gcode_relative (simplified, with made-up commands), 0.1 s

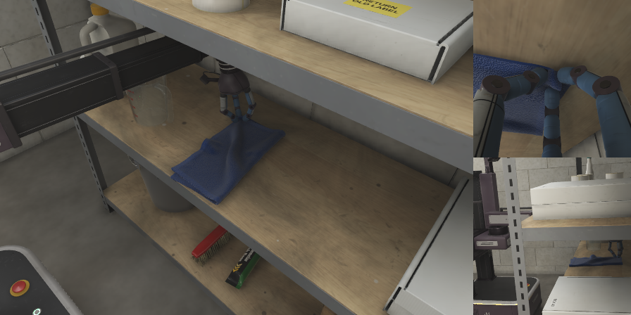R 885 -123 543, 6 -16 -98, 98 -17 9, 15, tips 0 -14 147, 13 8 147, -15 9 147. Camera 224 -709 1176, 55 50 -67, 67 -74 1

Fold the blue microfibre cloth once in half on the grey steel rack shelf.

G91 G1 X0.3 Y-1.1 Z0.3 A-0.4 B-0.3 C0.0 S0.0
M100 (thumb) 0.0 1.3 0.0
M100 (index) -1.3 -0.8 -0.5
M100 (middle) 1.1 -0.7 -0.4
